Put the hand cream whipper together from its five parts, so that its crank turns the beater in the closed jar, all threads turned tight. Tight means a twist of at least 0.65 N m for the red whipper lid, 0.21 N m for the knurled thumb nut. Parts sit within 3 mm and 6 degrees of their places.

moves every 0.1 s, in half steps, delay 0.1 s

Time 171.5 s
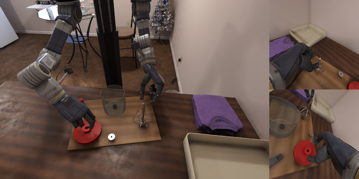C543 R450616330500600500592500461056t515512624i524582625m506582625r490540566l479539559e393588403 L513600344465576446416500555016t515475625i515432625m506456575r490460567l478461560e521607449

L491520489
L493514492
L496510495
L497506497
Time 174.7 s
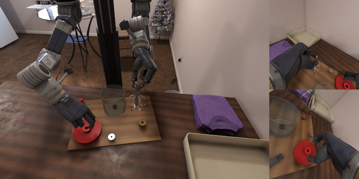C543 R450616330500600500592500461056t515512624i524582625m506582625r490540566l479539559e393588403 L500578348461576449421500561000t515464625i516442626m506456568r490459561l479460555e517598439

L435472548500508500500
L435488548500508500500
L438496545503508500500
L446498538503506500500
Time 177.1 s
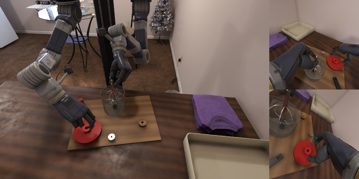C543 R450616330500600500592500461056t515512624i524582625m506582625r490540566l479539559e393588403 L478596364457577453426500568000t516464625i516442626m506456568r490459561l479460555e512612454

L501514502
hold
hold
hold
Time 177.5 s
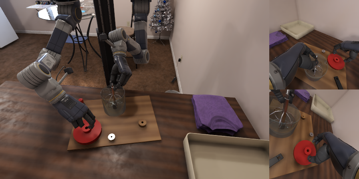C543 R450616330500600500592500461056t515512624i524582625m506582625r490540566l479539559e393588403 L478599364457577453426500568000t516464625i516442626m506456568r490459561l479460555e512612455

hold
hold
Lt500495499
L501502504e508500501
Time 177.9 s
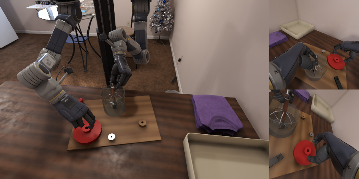C543 R450616330500600500592500461056t515512624i524582625m506582625r490540566l479539559e393588403 L478599364457577453426500568000t516464625i516442626m506456568r490459561l479460555e512612455

L500506506
L500510503
L500512503
L500514503
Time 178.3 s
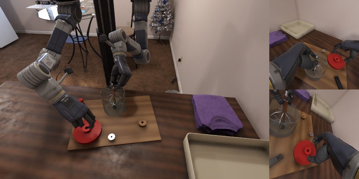C543 R450616330500600500592500461056t515512624i524582625m506582625r490540566l479539559e393588403 L478600364457577453426500568001t515464625i516442626m506456568r490459561l479460555e513613456

L503512503
L503508503
hold
hold
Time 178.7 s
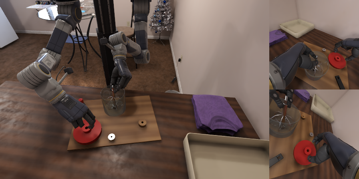C543 R450616330500600500592500461056t515512624i524582625m506582625r490540566l479539559e393588403 L478603364457577453426500568000t515464625i516442626m506456568r490459561l479460555e513614458

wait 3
Lt500497499i500503499
Lt499500500i500500501
Lt500502500i500498500
Lt500503500i500497500
Lt500504500i499496499
Lt500507500i499493500m500500502r500500501l500500501
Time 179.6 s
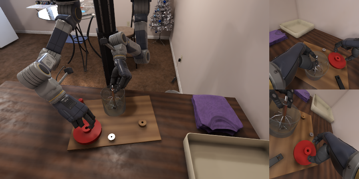C543 R450616330500600500592500461056t515512624i524582625m506582625r490540566l479539559e393588403 L478603364457577453426500568006t515468625i516439626m506456568r490459561l479460555e513614458

Lt500511500i499489500m500501503r500500502l500501502
Lm500501503l500501503
Lt500505499i500495499m500500502r500500502
Lm500500502r500500502l500500502
